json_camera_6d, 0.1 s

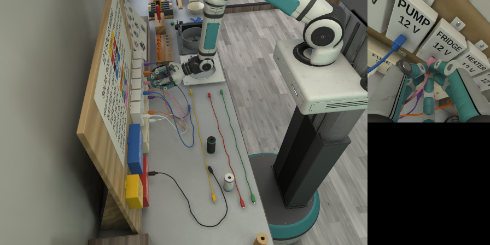R -136 -188 1239, -92 31 24, 4 -54 84, 15, tips 0 -15 146, 14 -5 147, 9 13 147, -9 13 147, -15 -5 147. Base. Camera 1059, -5 -65 -76
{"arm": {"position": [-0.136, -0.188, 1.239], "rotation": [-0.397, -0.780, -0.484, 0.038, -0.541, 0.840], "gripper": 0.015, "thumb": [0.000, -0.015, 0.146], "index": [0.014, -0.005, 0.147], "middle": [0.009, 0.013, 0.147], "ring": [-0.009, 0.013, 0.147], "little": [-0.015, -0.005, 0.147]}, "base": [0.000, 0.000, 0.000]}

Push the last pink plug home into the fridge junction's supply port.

{"arm": {"position": [-0.136, -0.187, 1.241], "rotation": [-0.397, -0.780, -0.484, 0.039, -0.541, 0.840], "gripper": 0.006, "thumb": [0.000, -0.012, 0.145], "index": [0.010, -0.003, 0.145], "middle": [0.006, 0.009, 0.145], "ring": [-0.007, 0.009, 0.145], "little": [-0.010, -0.003, 0.145]}, "base": [0.000, 0.000, 0.000]}
